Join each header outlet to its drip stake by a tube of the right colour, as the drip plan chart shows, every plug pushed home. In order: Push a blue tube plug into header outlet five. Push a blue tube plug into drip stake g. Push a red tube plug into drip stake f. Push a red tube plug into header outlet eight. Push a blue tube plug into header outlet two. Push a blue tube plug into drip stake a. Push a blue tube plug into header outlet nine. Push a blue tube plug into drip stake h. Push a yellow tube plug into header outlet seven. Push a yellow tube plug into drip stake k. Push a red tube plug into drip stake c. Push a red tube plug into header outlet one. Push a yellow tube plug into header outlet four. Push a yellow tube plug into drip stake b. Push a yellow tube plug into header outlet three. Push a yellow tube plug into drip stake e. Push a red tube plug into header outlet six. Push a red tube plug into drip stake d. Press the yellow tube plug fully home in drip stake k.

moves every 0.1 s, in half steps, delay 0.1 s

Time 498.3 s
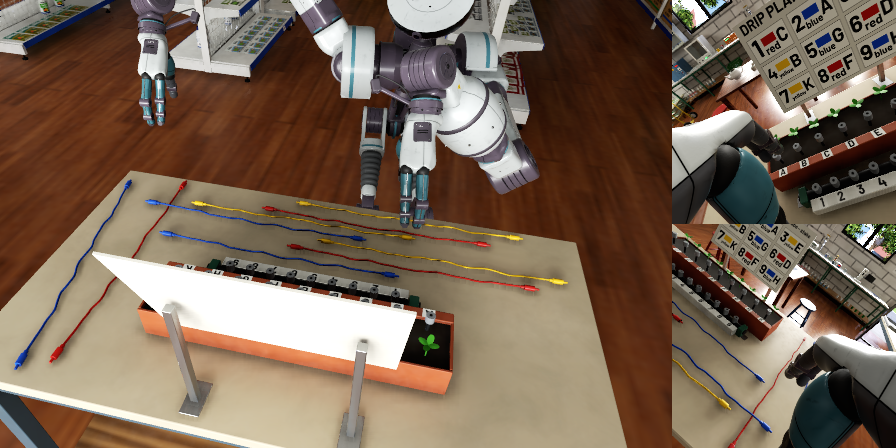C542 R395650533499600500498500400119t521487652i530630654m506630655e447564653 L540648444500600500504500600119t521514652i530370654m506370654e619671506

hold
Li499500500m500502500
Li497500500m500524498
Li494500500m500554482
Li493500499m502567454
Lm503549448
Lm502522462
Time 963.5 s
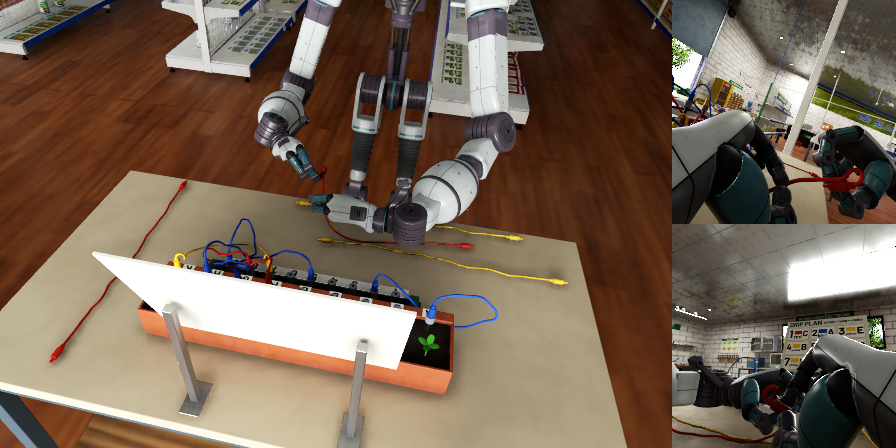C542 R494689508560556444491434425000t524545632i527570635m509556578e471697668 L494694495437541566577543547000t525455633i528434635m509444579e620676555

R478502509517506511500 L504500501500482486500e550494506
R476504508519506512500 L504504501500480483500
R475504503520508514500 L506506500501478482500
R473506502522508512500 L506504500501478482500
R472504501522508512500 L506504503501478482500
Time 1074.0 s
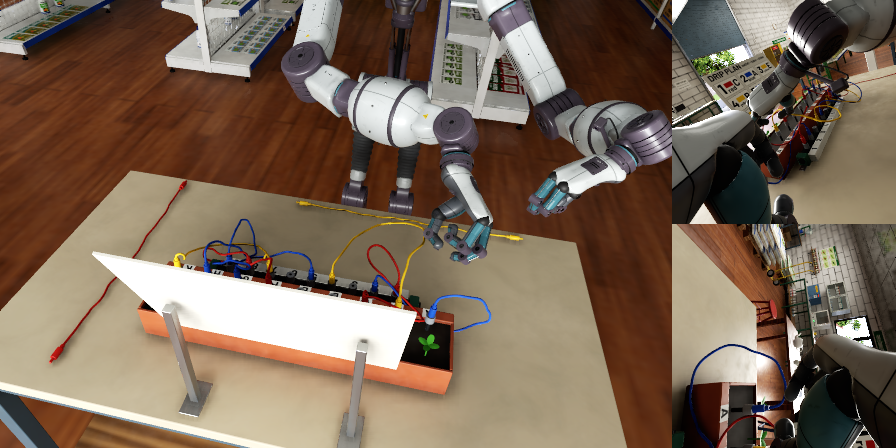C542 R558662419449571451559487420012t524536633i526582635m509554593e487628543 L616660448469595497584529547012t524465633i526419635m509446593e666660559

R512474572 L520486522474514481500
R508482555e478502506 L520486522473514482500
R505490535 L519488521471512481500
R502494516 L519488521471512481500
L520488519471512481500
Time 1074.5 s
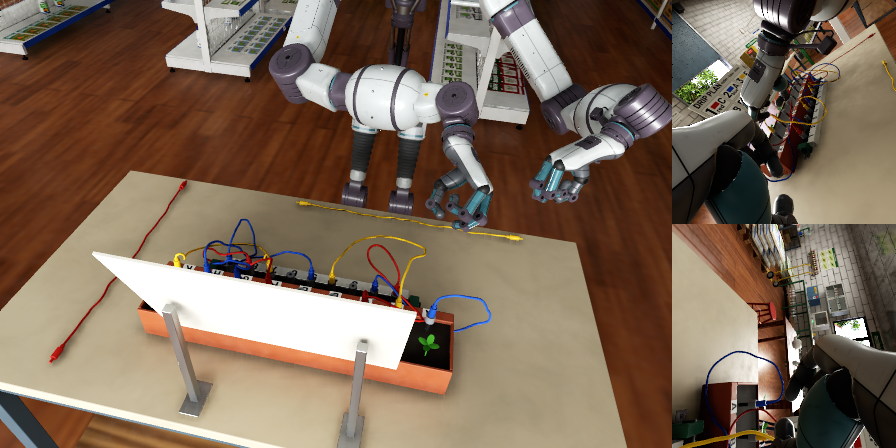C542 R561656434449571451558487420012t524536633i526582635m509554593e479631546 L622656453486595474593522530012t524465633i526419635m509446593e675660567

L520488519473514482500
R499500499501500501500 L520488522474514481500
L522488521473512479500
L522490521471512481500
L519492521473512482500
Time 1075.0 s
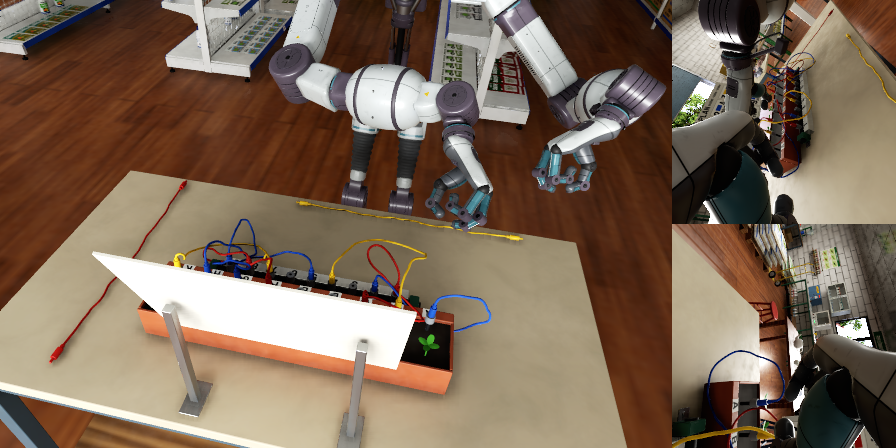C542 R560656434449571452558488420012t524536633i526582635m509554593e479631546 L628653457498587451599510514012t524465633i526419635m509446593e683660576

L517492519477510484500
L513494512481508488500
L510496507488506492500
hold
L500500500499500499500
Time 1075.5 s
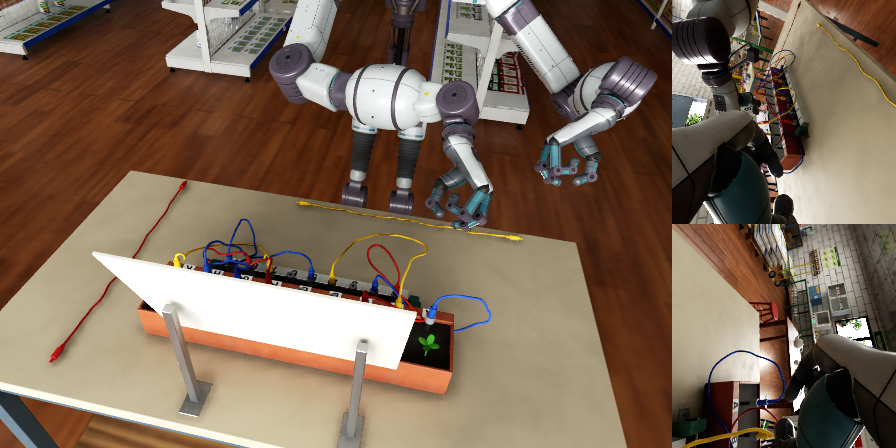C542 R560656434449571452558488420012t524536633i526582635m509554593e479631546 L632650460504577436600500506012t524465633i526419635m509446593e688660584

hold
hold
hold
hold
hold
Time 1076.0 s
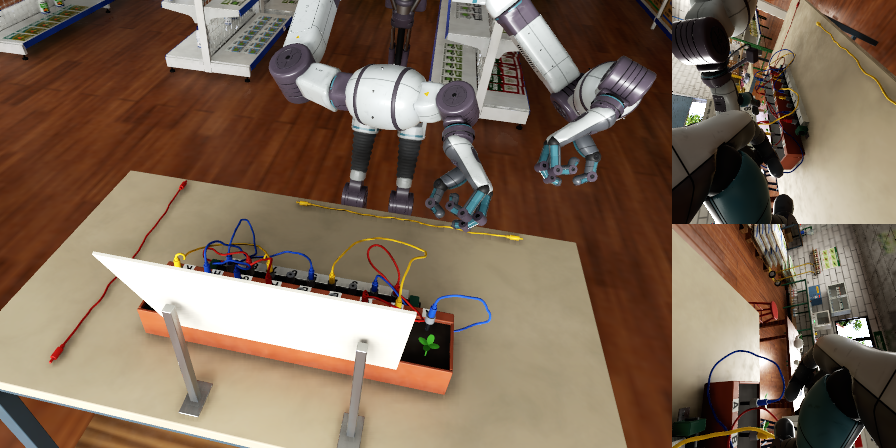C542 R560656434448571452558488420012t524536633i526582635m509554593e479631546 L632650460504577436600500506012t524465633i526419635m509446593e688660585

hold
hold
R499500501
R490504510500504497500 L493500502
R476506522501508493500t500504498i500496498m500500498 L483500503500498500500
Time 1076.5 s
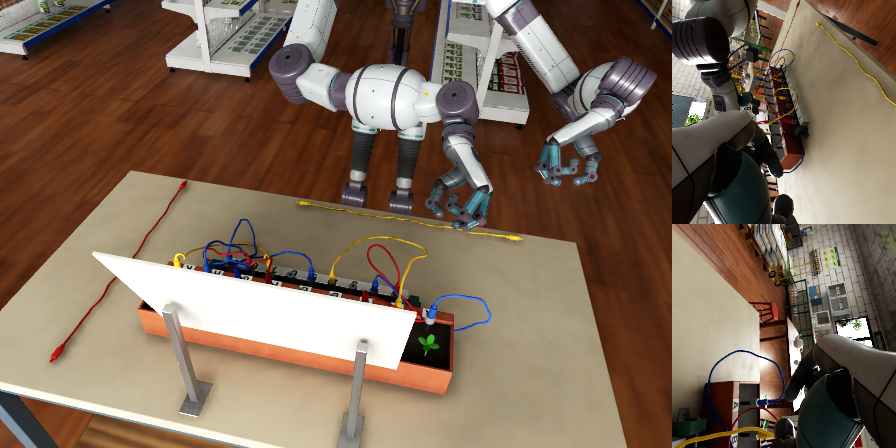C542 R560656434449571452558488420012t524536633i526582635m509554593e479631546 L632650460504577436600500506012t524465633i526419635m509446593e688660585

R456512541504512490500t500501500i500499500m499500500 L469500504500496500500e484514493
R439514555505516486500t500502499i500497499m499500500 L456498505500492500500
R428522567507518481500t501506498i501494498m500500497 L448500508500492500500
R421520571507520481500t500499500i500500501m500500501e430536550 L445498508500492500500
R421522574508522480500t500503499i500497499m501500499e431532553 L446500507500490500500
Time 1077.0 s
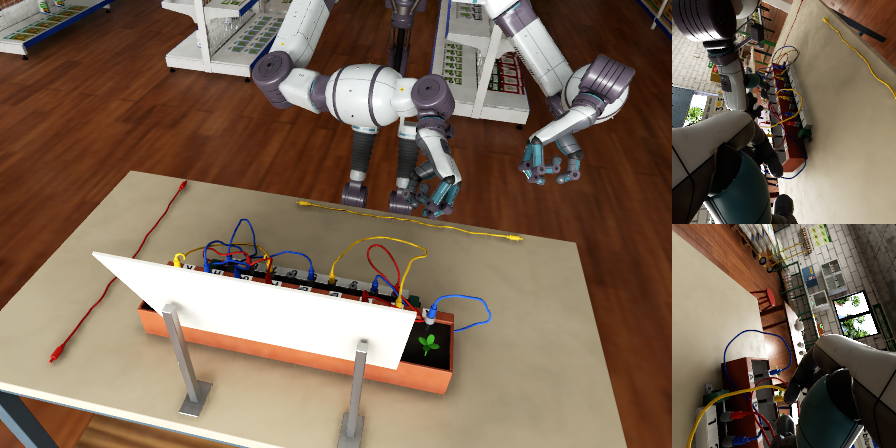C542 R546661448453579462545484412005t525540632i527576633m508554591e468639553 L622651462507577436599500511012t524465633i526419635m509446593e685663583

R423522573508524480500t499497502i499503502m500500502e433534555 L446500507500490500500
R421524574508524480500t500498501m500500501e436536558 L446504507500492500500
R420522573508522480500 L446502507499492499500
R420520573507522481500 L444500507499490499500
R420524573509522481500 L444500507500490500500
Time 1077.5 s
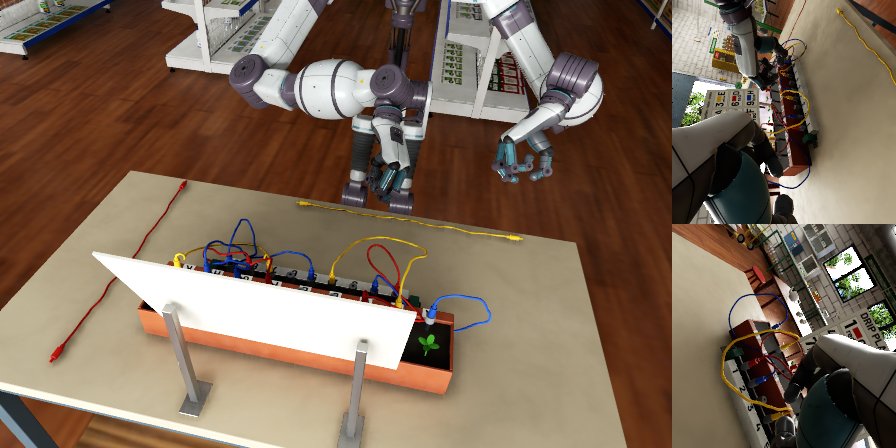C542 R526667468463589475524483404008t524538633i526579635m508554593e449648569 L608651463513577437598499520012t524465633i526419635m509446593e678666579

R421524574509522481500e441522571 L446500507500492500500e460520484
R420524573508522480500e440518575 L445500508500492500500
R420530573508522480500e441518582 L445502508500492500500
R421536571509522481500e444516585 L446502507500490500500
R424536571508522483500e447510588 L445500508500490500500
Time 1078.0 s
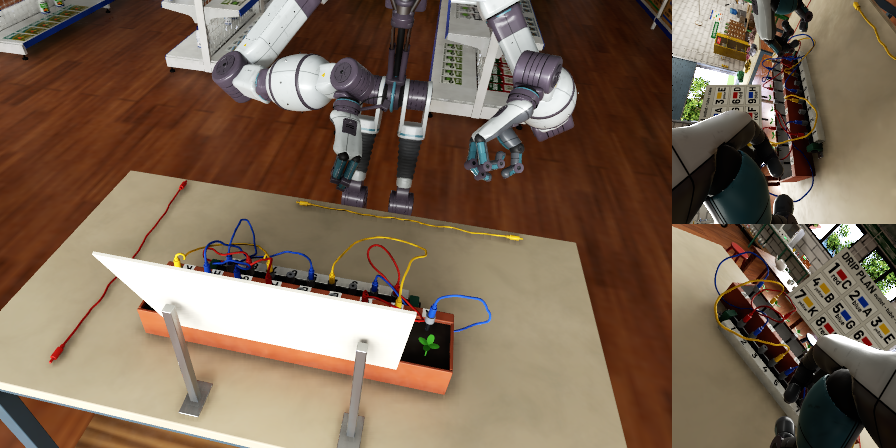C542 R505674488477596487502487401009t524537633i526579635m508554593e432655590 L593651465518577439596500528012t524465633i526419635m509446593e667671574

R425542570507522481500e447508593 L445502508500492500500
R425544570507520481500 L445500506500492500500
R424546568508520483500 L446502507500490500500
R429548565508520483500 L446500507499490499500
R436552561507518484500 L446502507499492499500
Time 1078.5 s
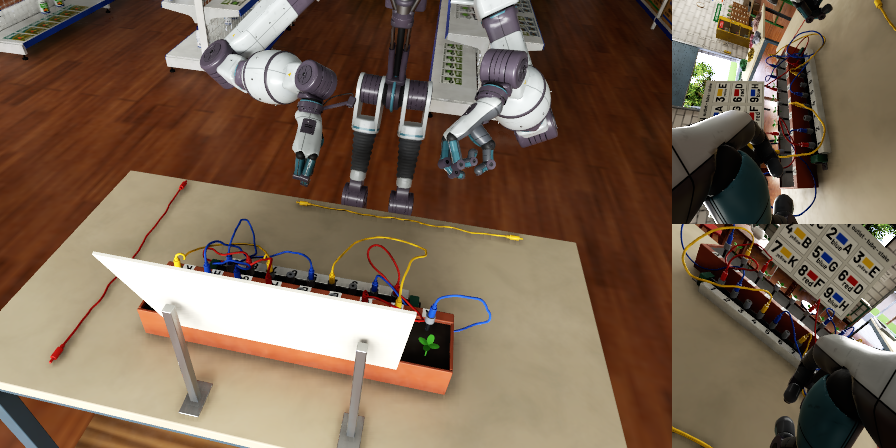C542 R485686507492600496481495402009t524537633i526579635m508554593e418656615 L579651467523577441593500536012t524465633i526419635m509446593e656675569

R450560546504512487500e468490577 L449500507500492500500
R465566531503508491500e480494556 L452500507500492500500
R483558515 L463500504
R494542503 L477502501500496500500
R500520500 L492502500
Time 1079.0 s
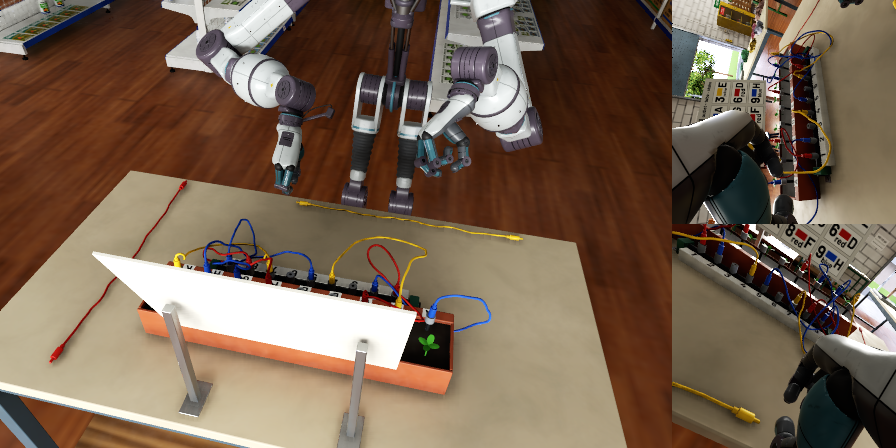C542 R476701516500600500473500404009t524537633i526579635m508554593e411655633 L567651469527577442591499542012t524465633i526419635m509446593e645677565

R501506501500502500500
R500500500
R500500500500500500500
R500502500
R507508498
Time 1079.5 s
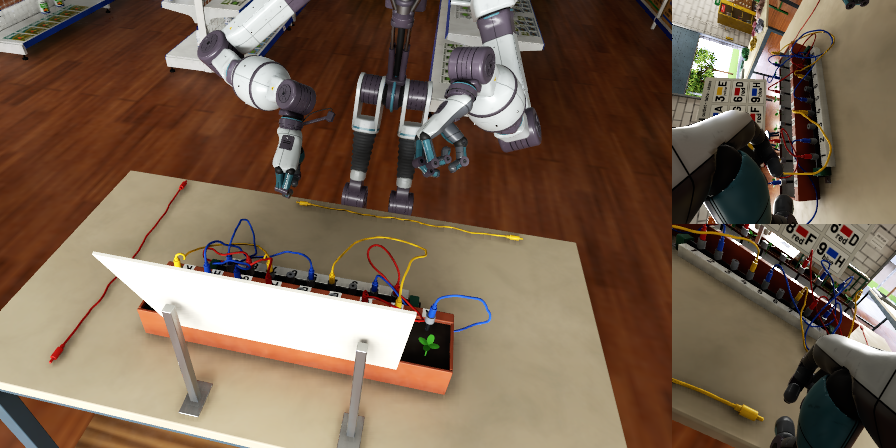C542 R476703516500600499472500404009t524537633i526579635m508554593e412656634 L567652469528577442590500543012t524465633i526419635m509446593e643677565

R515518495
R524528492
R530534492500502500500
R522532494
R513528495
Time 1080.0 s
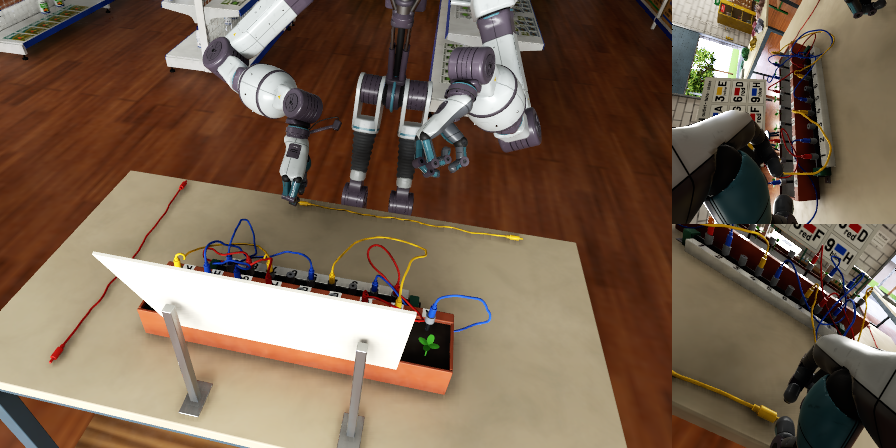C542 R481709515500600500472500404009t524537633i526579635m508554593e416661632 L567652469528577442590500543012t524465633i526419635m509446593e643677565

R504524498
R501522501
R500516500
R500512500
hold
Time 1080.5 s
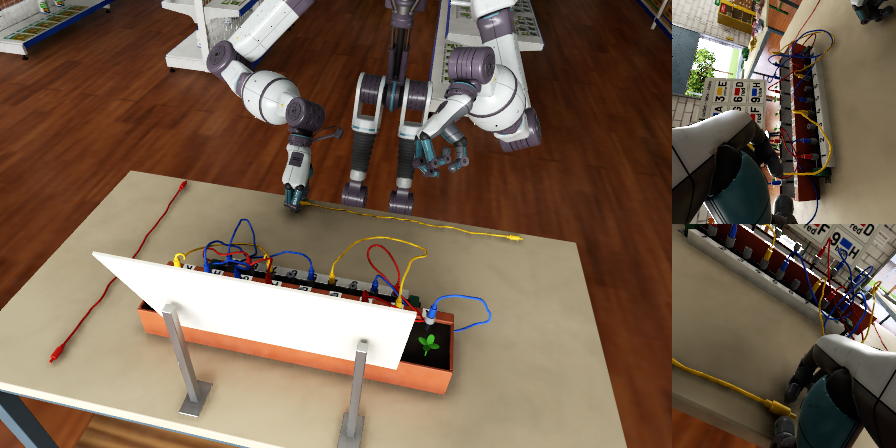C542 R482714514500600500471500404008t524537633i526578635m508554593e419664632 L567652469528577442590500543012t524465633i526419635m509446593e643677565

R501506501
Ri500501501
hold
Rt500502500i500500501
Rt500505500i500496501
R501504501
Ri500496501
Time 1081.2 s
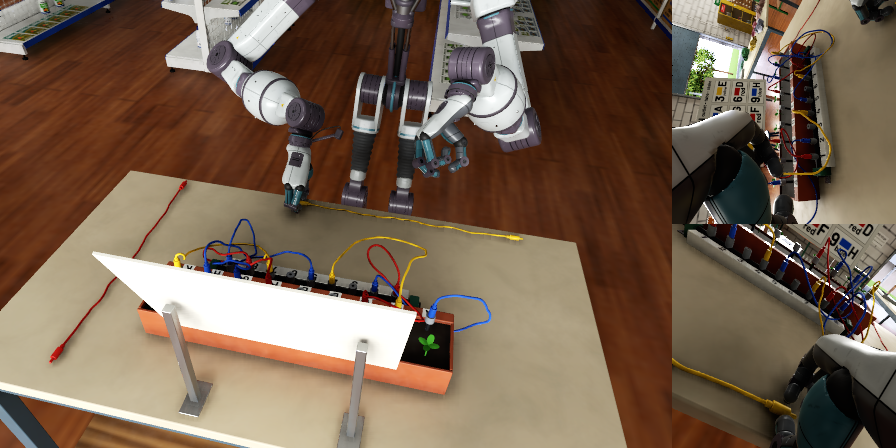C542 R482714514500600499471499404005t524540633i526577634m508554593e419664632 L567652469528577442590500543012t524465633i526419635m509446593e643677565

R501504501t500502500i501496501
Rt500502500i501496501
Rt500503500i500496501
Rt500501499i500499499
Rt501506497i501495497m500500497
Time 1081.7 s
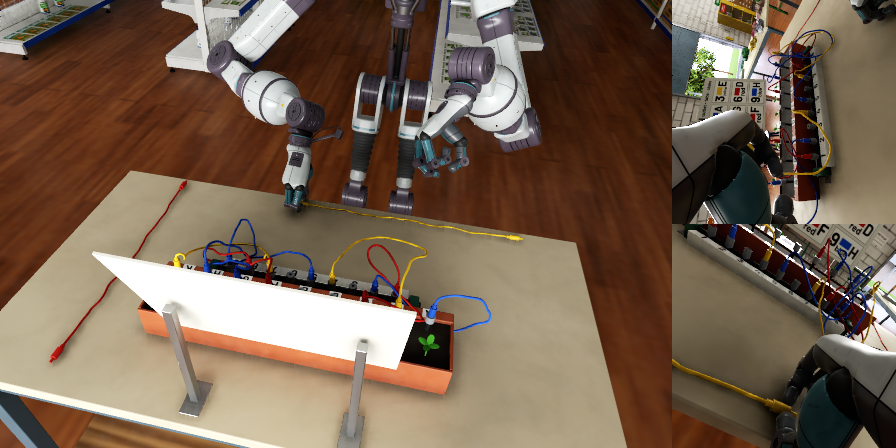C542 R482714514500600499471499404000t524543633i527572635m508554593e419664632 L567652469528577442590500543012t524465633i526419635m509446593e643677565

Rt502511494i502490494m500499496
Rt502512494i502489495
R500500500i502489495m500500496
R501494501t501512495m500500496
R503486500m500500496 L499500501
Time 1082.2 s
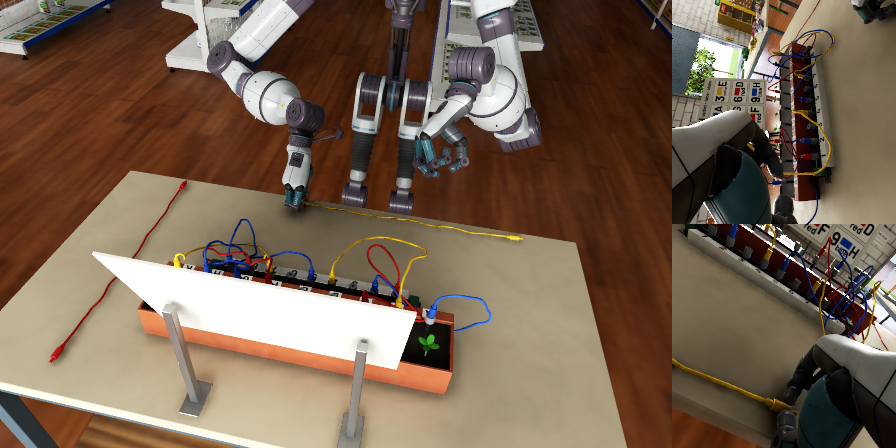C542 R482715514500600499471500404000t525545632i528571634m508554587e419664632 L567652469528577442590500543012t524465633i526419635m509446593e643677565

R506470497500498497500i501489495m500500496e490486490 L494496506
R508454494500496492500 L488492513
R511446494502494483500m500500496 L475486526
R514446494502492474500 L466484536
R514448491502490469500m500501497 L459480543e466508495
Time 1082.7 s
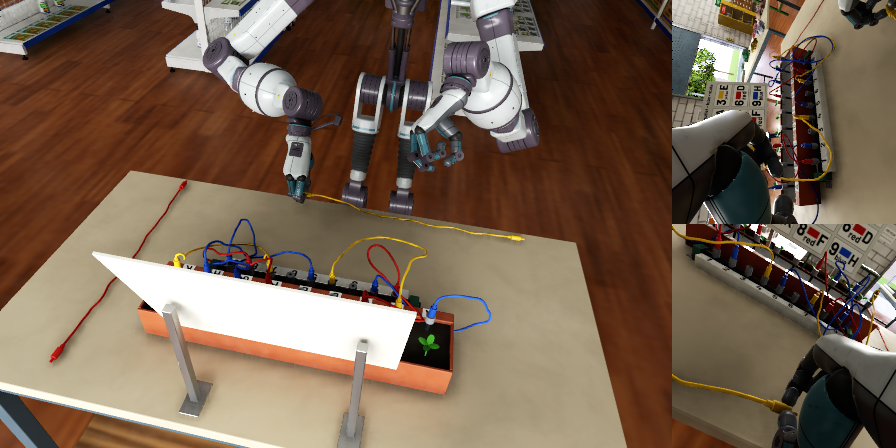C542 R485704513509600500475503403000t524545632i527571634m508554582e416661631 L563649473527577442590500543012t524465633i526419635m509446593e641677564

R517452491503488465500 L456478546e460508492
R517454491503488465500 L456478546500500500500
R515454490502488463500m500501499 L457478545
R517452488502488463500 L457476548
R518454490503486462500 L456476546
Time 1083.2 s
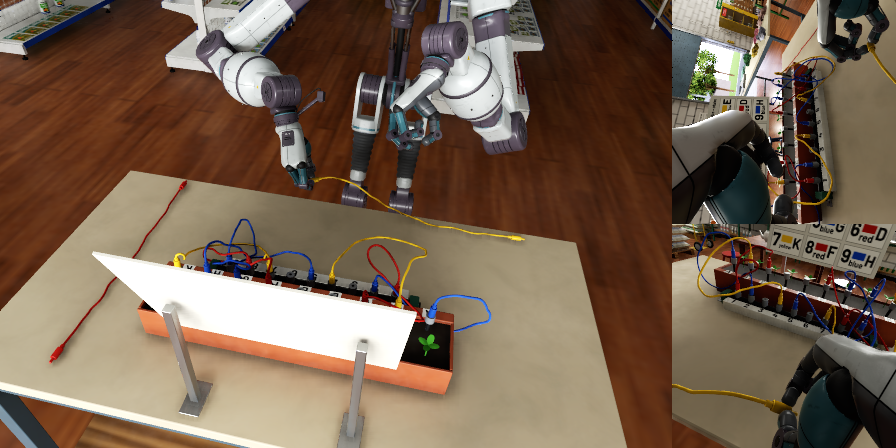C542 R491691511538592505488511401000t524545632i527571634m508555579e412655631 L551643485527577442590500543012t524465633i526419635m509446593e632679562

R520458488503486462500 L456476546
R518460487502488463500 L456476546
R521464487502490463500 L456476546
R524468487502488463500 L456478546
R527472487502488463500 L457478545e456488480
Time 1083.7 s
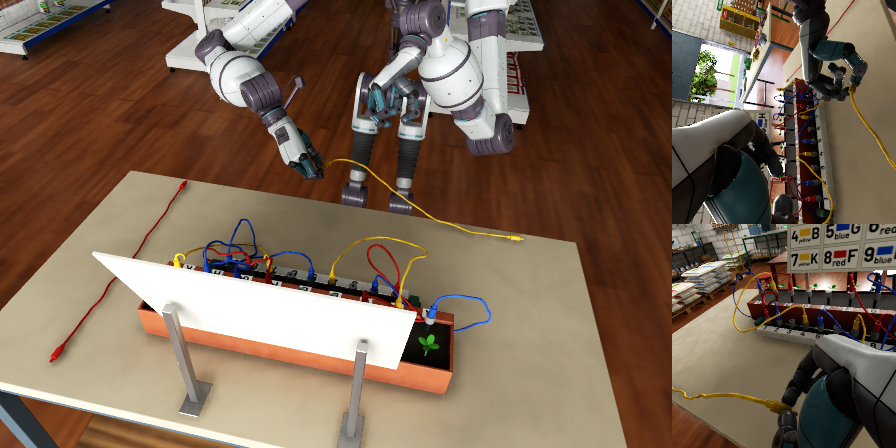C542 R498680509565575514504515401000t524545632i527571634m508556579e411654630 L539637498527577442590500543012t524465633i526419635m509446593e620678558

R525470485502488463500 L457476545e472474465
R525472485503488465500 L459476546e481464457
R527472487503488465500 L459476546e482458452
R527474487503488465500 L457478545e476458455
R527472487502488463500 L457478542e479454452
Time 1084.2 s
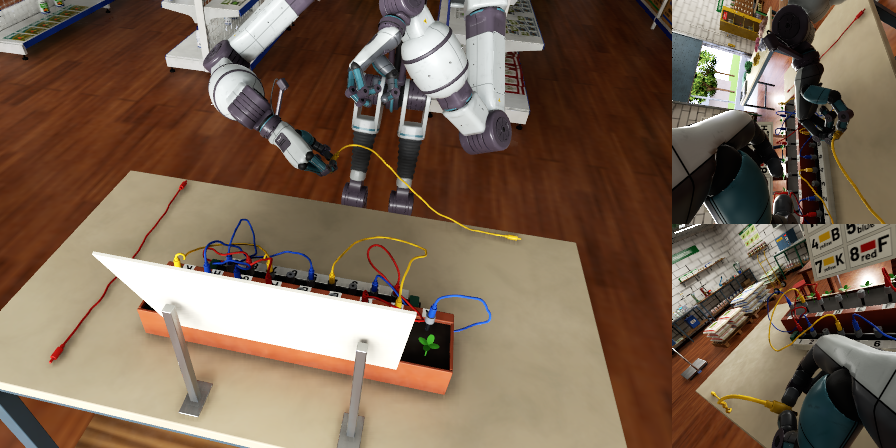C542 R506671505583550524520514403000t524545632i527571635m508556579e418661625 L528631510528576442590500543012t524465633i526419635m509446593e612671549

R529472487502488463500 L461486529e488454455
R529474487503488465500 L468498514e498460465
R531474485503488465500 L476512494e504480482
R531472485503488465500 L482520478e507498498
R531476488502488466500 L485526469
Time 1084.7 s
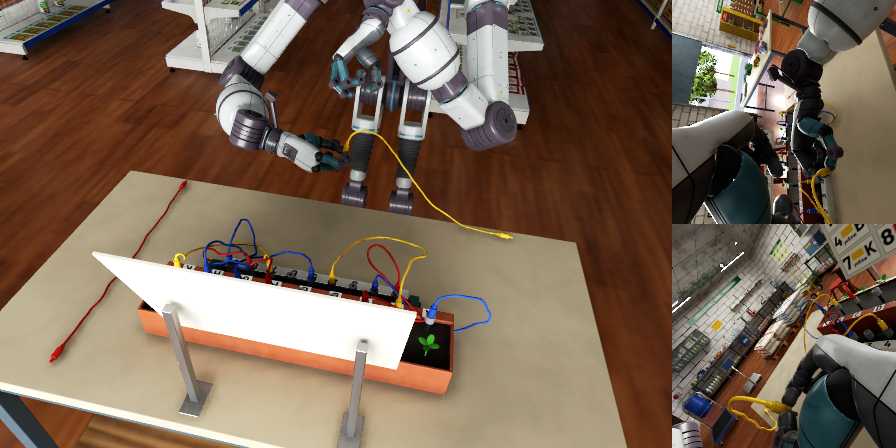C542 R514662502591520535534507406000t524545632i527571635m508556579e430670618 L519630514528576442590500543012t524465633i526419635m509446593e610660539

R525474488502488469500 L484524468
R520482491502492477500 L485526469
R514490494502494486500 L487526471
R507496498501498493500 L490518479
L493510487
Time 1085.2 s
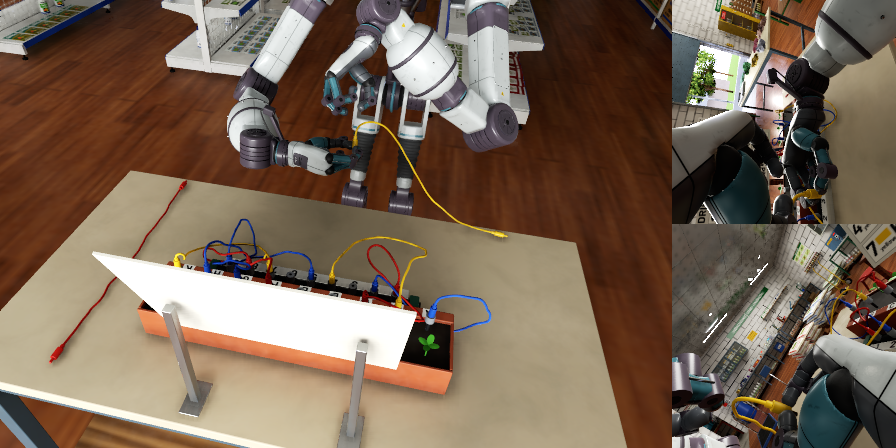C542 R519656500590500543543500410000t524545632i527571635m508556579e442676612 L515636506528577442590499543012t524465633i526419635m509446593e612662540

Rt503511495 L497504494
hold
R500500500
hold
hold
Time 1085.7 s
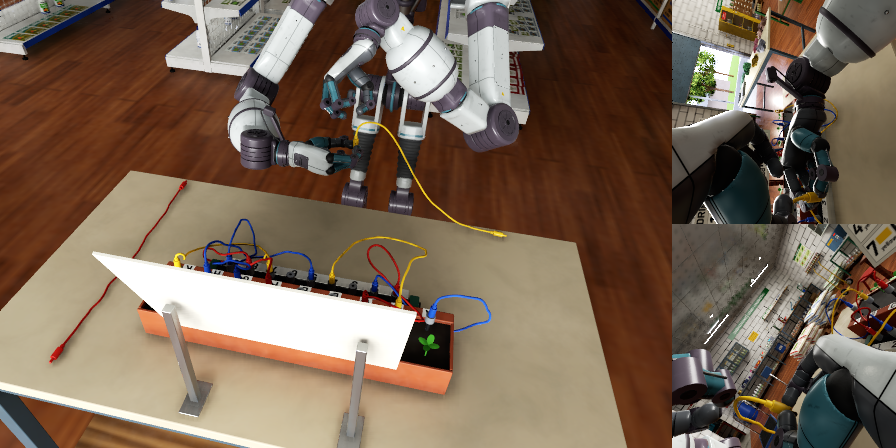C542 R520656500591500542542500409000t524545632i527571635m508556579e442677612 L515637505527577442591500542012t524465633i526419635m509446593e612663541

L501506496
L504514490
L508524483
L511528480
L509526481
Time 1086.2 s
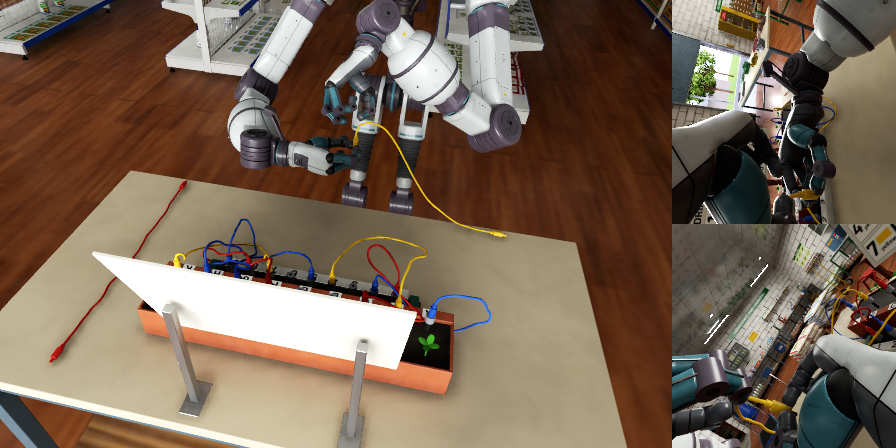C542 R519656500591500542542500409000t524545632i527571635m508556579e442676612 L516641502527577442591500543012t524465633i526419635m509446593e615664542

L507518487
L503508494
hold
L500500500
hold
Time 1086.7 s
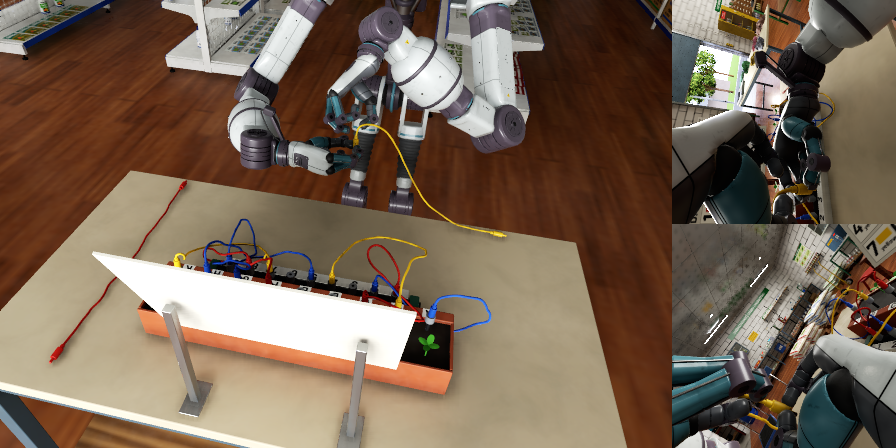C542 R519656500591500542542500409000t524545632i527571635m508556579e442676612 L517644500527577442591500542012t524465633i526419635m509446593e618665543

hold
L501508496493500502500
L501518493487500505500
L503530491482502508500
L503534491476504508500
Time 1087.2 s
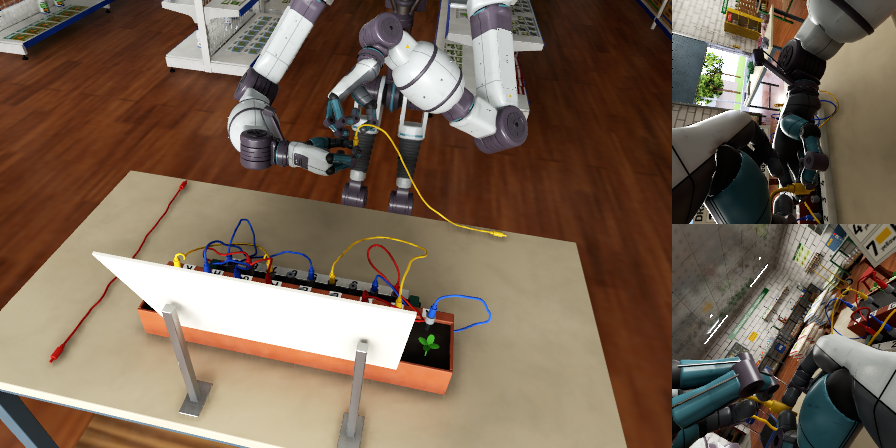C542 R519656500591500542542500409000t524545632i527571635m508556579e442676612 L517646499526574438590504542012t524465633i526419635m509446593e621666545

L503530491478504506500
L503522494485502505500
Ri502488493 L501514496492500503500
hold
hold
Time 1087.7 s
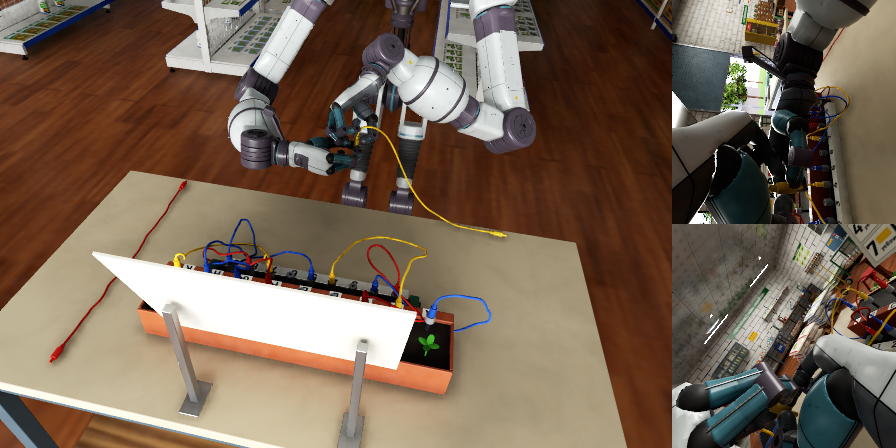C542 R520656500591500542542500409000t524545632i527571635m508556579e442677612 L517652497522565428591514540012t524465633i526419635m509446592e630670551

Lm499499501
hold
hold
Lm500500501
Li500501500
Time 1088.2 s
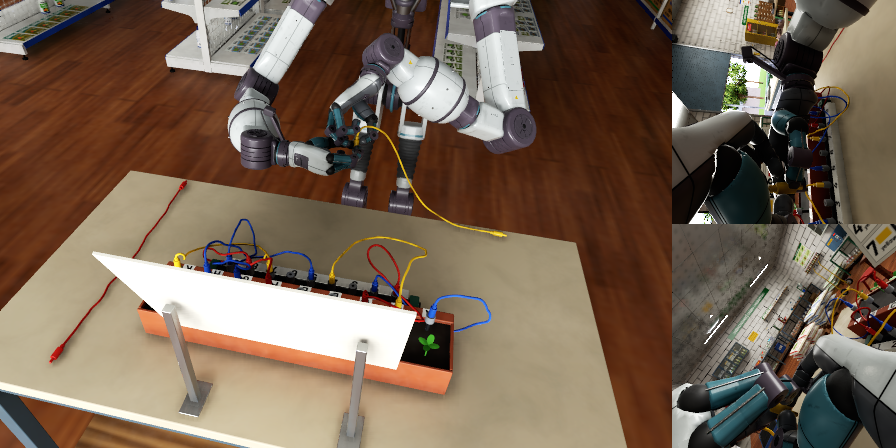C542 R520656500591500542542500409000t524545632i527571635m508556579e442677612 L517652497522565427591514540012t524464633i526419635m508445593e630670551

Lt500496500i500504500
Li500505500
Li500505500
Lt500503500i500505500
Lt500503500i500505500
Li500505500
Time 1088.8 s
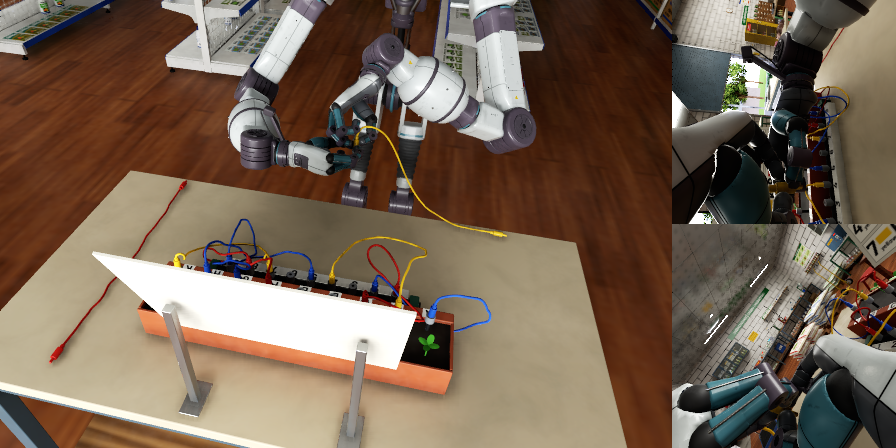C542 R519656500591500542542500409000t524545632i527571635m508556579e442677612 L517652497522565428591514540007t524462633i526424635m508445593e630670551

Li500505500
Li501505500
Li501505500
Li501505500
Lt500497499i500503498m501500500
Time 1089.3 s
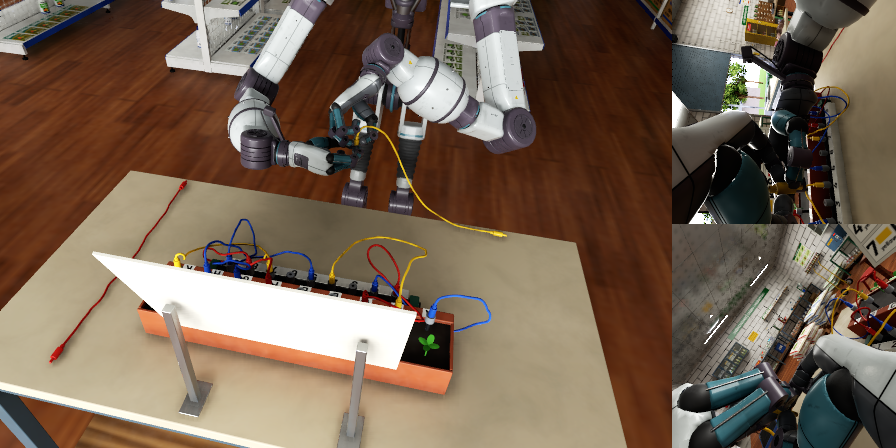C542 R520656500591500542542500409000t524545632i527571635m508556579e442677612 L517652497522565428591514540006t524465633i527431636m508445593e630670551

Lt501491497i501507495m500500497
Ri503487493 Lt501485495i502512493m500501496
Lt502484494i503514492m500500496
Lt502485494i503514492m500500496
Lt502485494m500500496
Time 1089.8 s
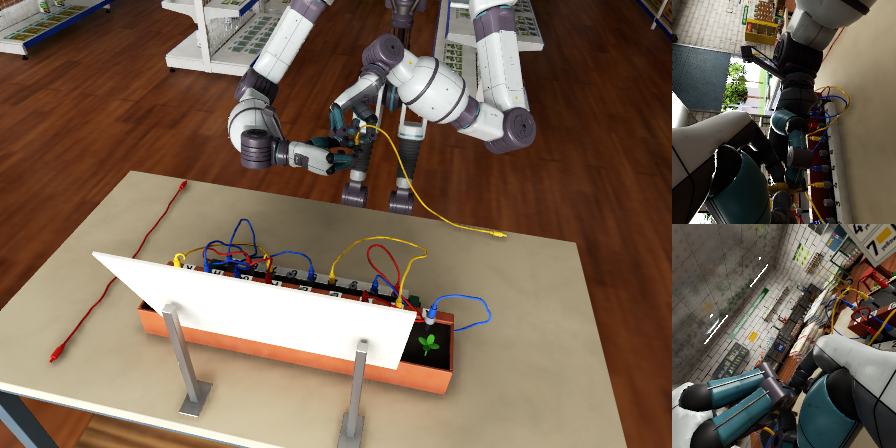C542 R520656500591500542542500409000t525545632i529570635m508556579e442677612 L517652497522565428591514540001t524461632i528434635m508445590e630670551

Li503514492m500500496
Lt502485494m500500496
hold
Lm500500496
Rt503512495
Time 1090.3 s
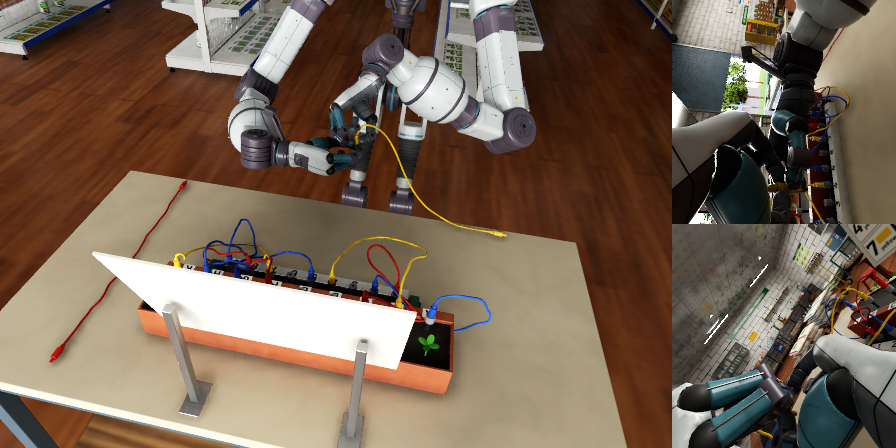C542 R520656500591500542542500409000t525545633i529570635m508556579e442677612 L517652497522565428591514540001t524460632i528434635m509444586e630670551

hold
Lm500500496
hold
hold
Lm500500497
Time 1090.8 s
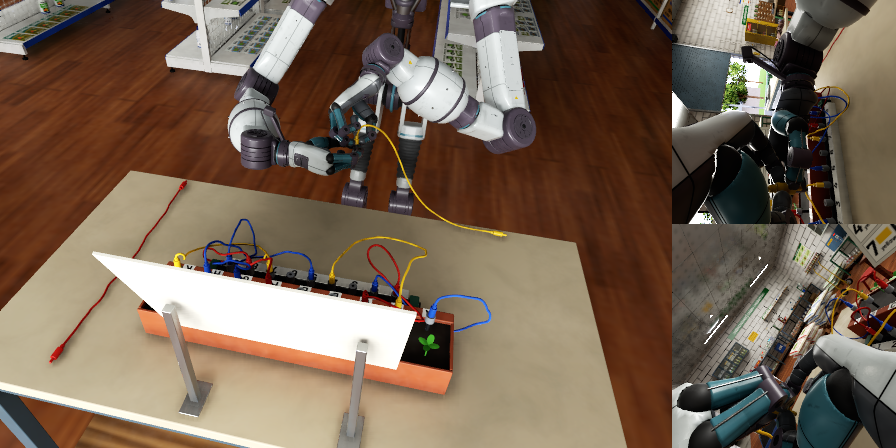C542 R520656500591500542542500409000t525545633i529570635m508556579e442677612 L517652497522565428591514540001t524460633i528434635m509443582e630670551

hold
hold
hold
Rt501506498i500494497
Rt500499500i500499500
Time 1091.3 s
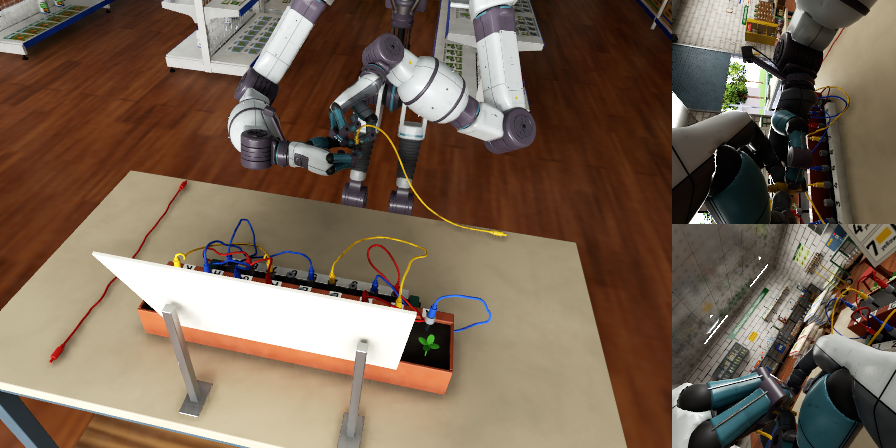C542 R520656500591500542542500409000t525545633i529570635m508556579e442677612 L517652497522565428591514540001t524460633i528434635m509443580e630670551

Ri500501500
hold
Rt500500499i500501499
Rt500499499i500501499
Rt501494500i500506500m500500501
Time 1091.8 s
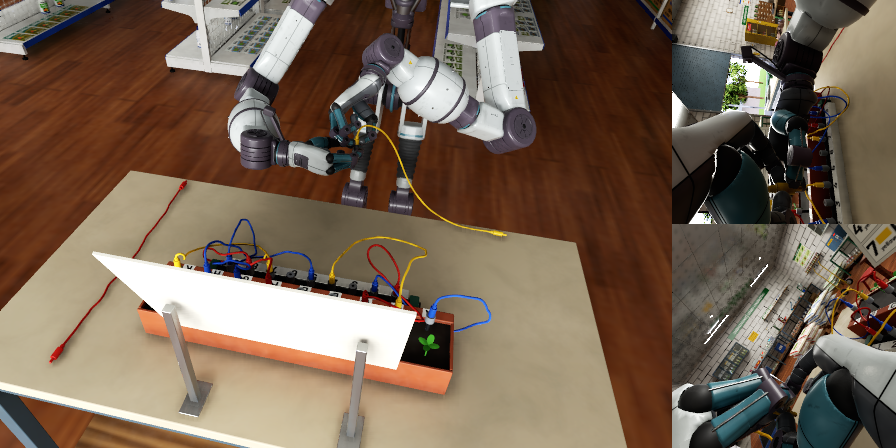C542 R519656500591500542542500409001t524543633i529572635m508556579e442677612 L517652497522565427591514540001t524460633i528434635m509443580e630670551

Rt501490502i499510500m500499507
Rt500492500i497509500m500500507 Lt502486494i502513493m500501499
Rt499497500i497504500m500500507 Lt502490497i502509496m500501498
Rm500500507 Lt501492498i500507497
Rm500499506 Li498507496
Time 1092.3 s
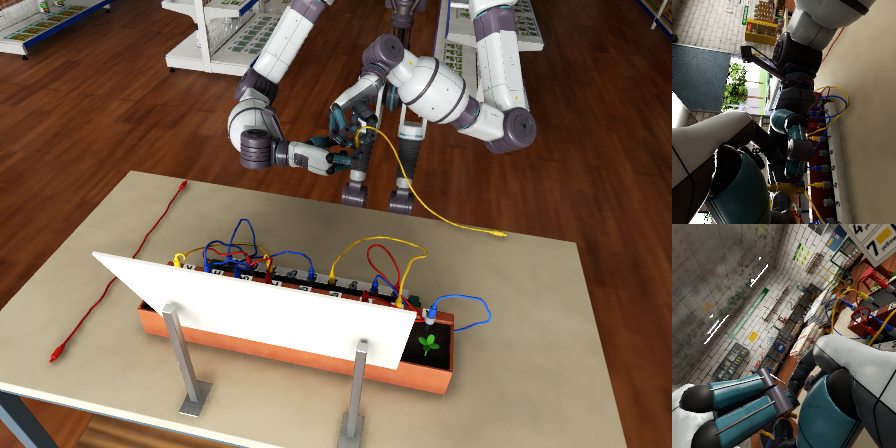C542 R519656500591500542542500409014t525534633i527582635m508555586e442677612 L517652497522565427591514540001t523461633i531434635m509444579e630670551

R496500499m500499505 L500496500i500508496
R491502497 L500490497m500500501
R483504492m500500501e493492493 L500490486
R474506486e493490490 L501496467501500501500
R466508481e493490487 L499510443504498501500
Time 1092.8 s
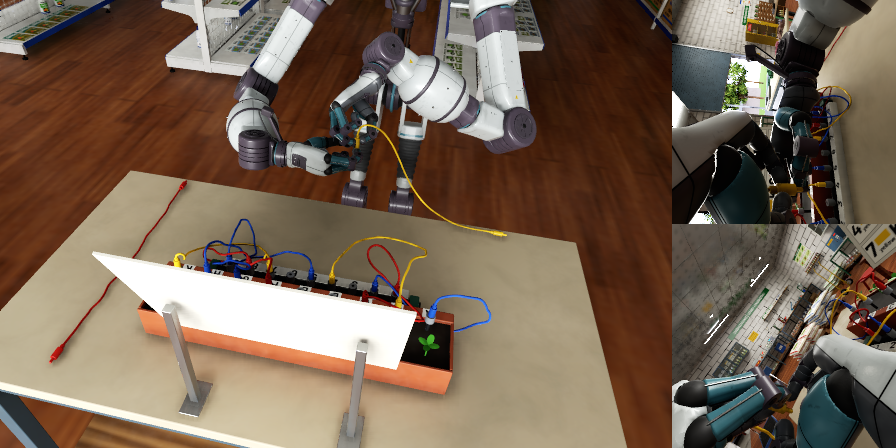C542 R518657500591500542542500409013t524535633i526582635m508554593e441676611 L517650495522565427591514540002t523461634i528434636m509444578e629670550

R460510478499502501500 L499524422504496501500
R454514476497504506500 L501534409506496503500
R447516472497508511500 L499536405506496503500t502489496i502510495
R446518470496510516500i500499500 L500538404506496503500t502488495i502511494e498484484
R441520469496510516500 L500538404506496503500t502486494i502513492e497482483
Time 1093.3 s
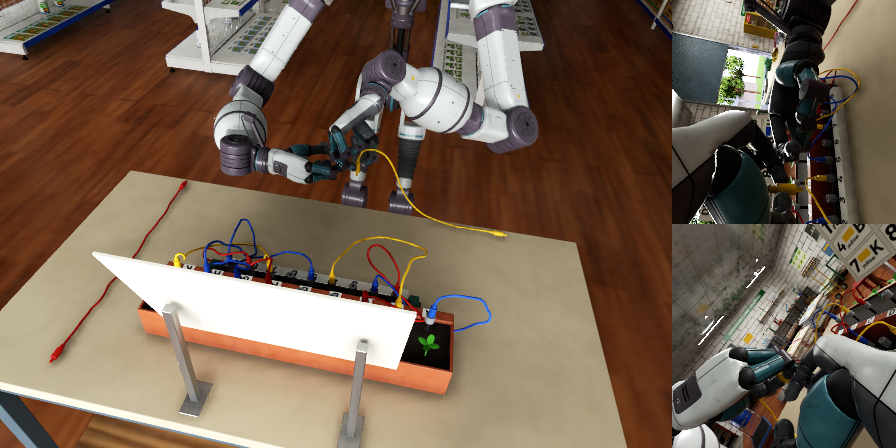C542 R506660493592504539539501408013t524535633i526582635m508554593e439672608 L517657475523569431589513544002t523461634i528434636m509444579e629667547

R441522469495510514500 L500540404506496503500t503485493i502514491
R443524467495510517500 L499540405504496504500t503483493i502515491
R444522466495510517500 L500540404504496504500t503483492i502516490
R443520467495512517500 L502538402504498501500
R444522469496512516500 L499540405504498501500
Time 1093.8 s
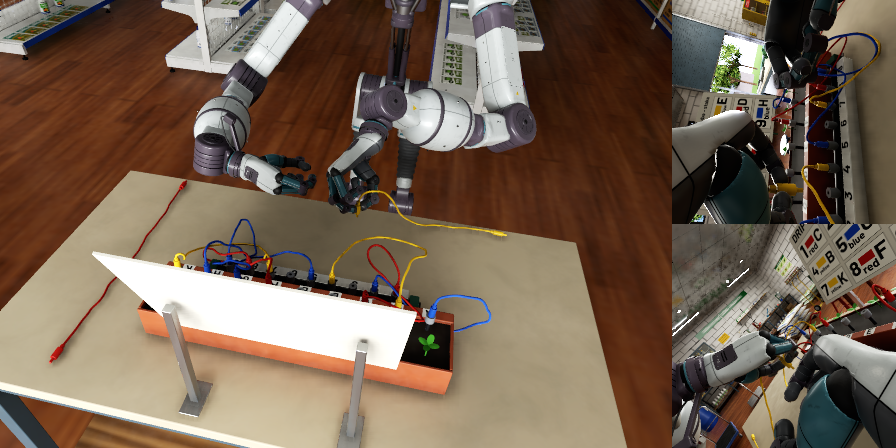C542 R491666484593519530531502405012t524535633i526581635m508554593e434667605 L517667450525573437587512549001t523461633i528434636m509444579e625663543

R443522467496512516500 L498540410503496503500
R443522467495510517500 L498546424503498503500
R443522467495510517500 L499550441503500503500
R446520470496512516500e483478489 L499556458
R450520472495512514500 L498556473499500501500
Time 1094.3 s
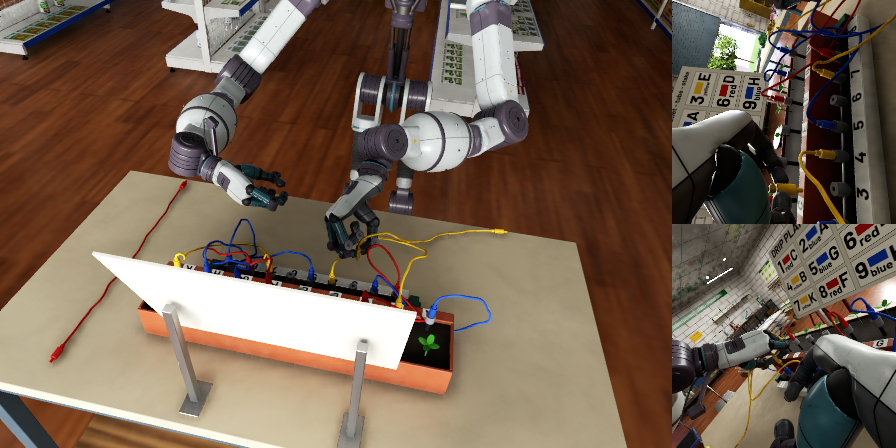C542 R475673475592533520521501402012t524535633i526581635m508554593e431662601 L517679428526576441585511551001t523460633i528435636m509444579e616659538

R458514477496508513500 L498548487
R471512484497506509500 L498534493
R484506490497504506500 L498520496t503485494i503514492e500500500
Lt503489496i502510494m500500499
Lt502491497i502508496
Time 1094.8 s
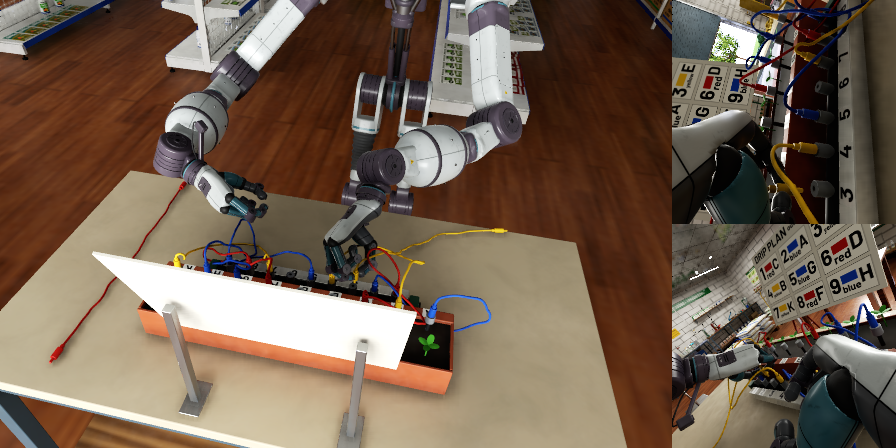C542 R466678469590542513514500401012t524535633i526581635m508554593e429658599 L516690424526576440585512551001t523461633i528434636m509444579e614661539

hold
hold
hold
L499504501497500500500
L497508503496500499500
